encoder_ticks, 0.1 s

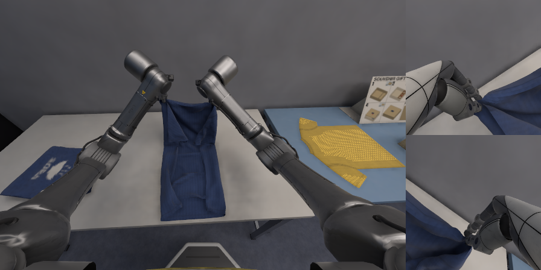R joints 55 13 -30 95 15 -98 42, 740 -44 261, 10 0 -100, 99 7 10, 0, tips 17 42 134, 26 55 136, 3 48 133, -11 50 131. L joints 50 27 -23 105 21 -103 43, 724 188 282, 10 1 -100, -99 -7 -10, 0, tips 17 -39 134, 25 -55 136, 4 -52 136, -11 -51 131. Torso joints 746. Base. Head 0 46. Camera 137 1 646, 69 0 -72, 0 -100 0
2679,2197,1706,3126,2219,931,2529,0,17,42,134,26,55,136,3,48,133,-11,50,131,2619,2350,1783,3248,2285,874,2539,0,17,-39,134,25,-55,136,4,-52,136,-11,-51,131,746,0,0,2048,2049,2572

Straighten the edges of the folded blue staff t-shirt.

2680,2197,1707,3124,2221,928,2528,0,22,80,114,18,30,124,5,42,129,-11,51,131,2621,2350,1784,3246,2288,870,2538,0,22,-79,114,20,-32,124,5,-40,129,-11,-52,131,746,0,0,2048,2050,2572
